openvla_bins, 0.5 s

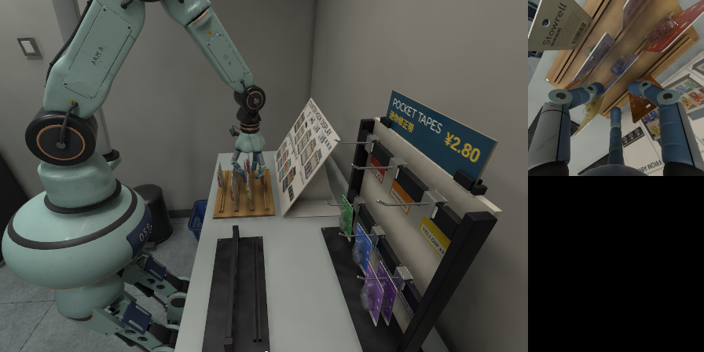R -44 -17 862, -1 83 55, 97 -12 21, 42, tips 0 -29 146, 25 14 147, -26 14 147. Base. Camera 530, -2 -85 -53

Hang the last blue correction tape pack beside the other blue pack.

130 125 125 106 149 128 75 128 128 128 128 128 128 128 128 128 128 128 128
